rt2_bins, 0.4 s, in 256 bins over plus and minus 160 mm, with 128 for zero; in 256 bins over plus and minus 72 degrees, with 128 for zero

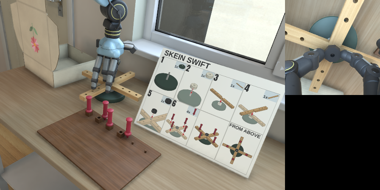R 733 231 88, 0 0 -100, -76 -66 0, 28, tips 0 -27 175, 30 95 177, 0 25 177, -30 94 177. Camera 295 -597 560, 52 69 -50, 83 -54 11

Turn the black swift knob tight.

0 128 128 127 128 128 135 205 128 110 134 128 128 128 128 154 139 128 128 128
